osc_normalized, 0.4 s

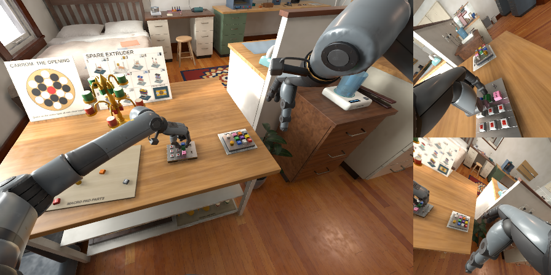R 493 -154 1142, 0 0 -100, 100 0 0, 96, tips 17 -13 122, 29 106 123, 6 107 125, -18 107 121. L 614 144 847, 3 -6 -100, -50 86 -7, 3, tips 17 -33 123, 25 -61 125, 6 -44 72, -13 -40 64. Camera 130 6 1405, 69 5 -72, 7 -100 0

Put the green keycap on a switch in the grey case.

[0.000, 0.000, 0.000, 0.000, 0.000, 0.000, -1.00, 0.000, 0.000, 0.000, 0.000, 0.000, 0.000, 0.000, 0.000, 0.000, 0.000, 0.000, 0.000, 0.000, 0.000, -0.019, -0.008, -0.005, -0.001, 1.00, 0.000, 0.000, 0.000, 0.000, 0.000, 0.000, 0.000, 0.000, 0.000, 0.000, 0.000, 0.000]
